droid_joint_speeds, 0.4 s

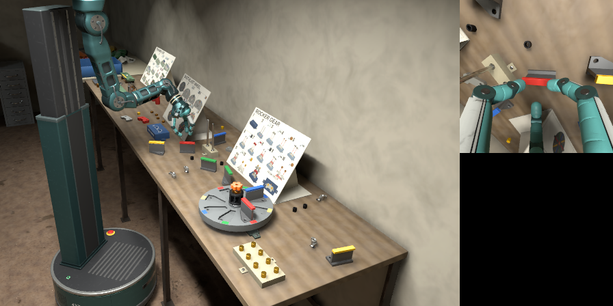R joints -57 5 96 -46 -83 -104, 365 263 115, 18 4 -98, -94 31 -16, 40, tips 0 -28 153, 24 14 153, -24 14 153. Torso joints 816. Base. Camera 1078 -1462 878, -24 87 -42, 96 28 3

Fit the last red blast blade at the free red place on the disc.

[0.00, -0.02, -0.29, -0.05, 0.25, 0.21, 0.73, 0.000, 0.000, 0.000, 0.000, 0.000, 0.000, 0.000, 0.000, 0.000, 0.000, 0.000, 0.000, 0.000]
